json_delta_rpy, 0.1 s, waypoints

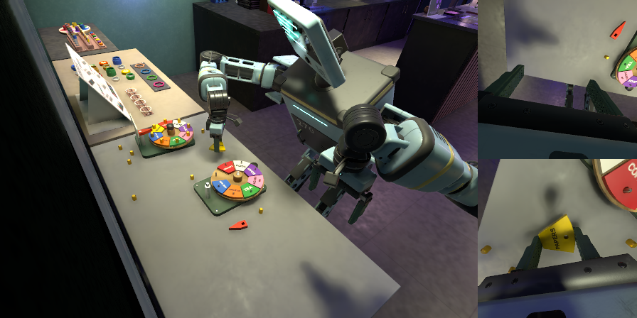R 432 -225 59, 0 0 -100, 66 75 0, 55. L 457 329 265, 0 0 -100, 0 -100 0, 110. Base. Camera 892 523 740, -46 -60 -65, -82 58 5

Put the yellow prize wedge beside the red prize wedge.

{"right": {"position": {"x": 8.6, "y": 12.3, "z": 5.0}, "rotation": {"roll": 0.0, "pitch": 0.0, "yaw": -9.5}, "grip": 0.40}, "left": {"position": {"x": 0.0, "y": 0.4, "z": 0.1}}, "base": {"forward": 0.1, "left": -0.3, "turn_left": 0.0}}
